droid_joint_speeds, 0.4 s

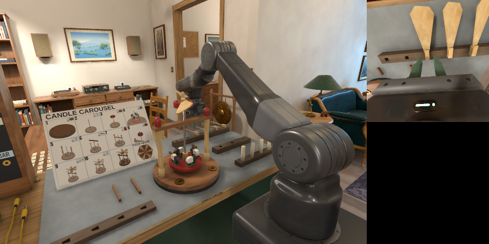R joints 8 67 39 -1 79 -8, 738 -165 961, -8 0 -100, 0 -100 0, 29. Torso joints 531. Base. Camera -129 443 1319, 82 -49 -31, -53 -85 -4

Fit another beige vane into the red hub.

[0.00, 0.00, 0.13, 0.01, -0.19, -0.02, 0.74, 0.000, 0.000, 0.000, 0.000]
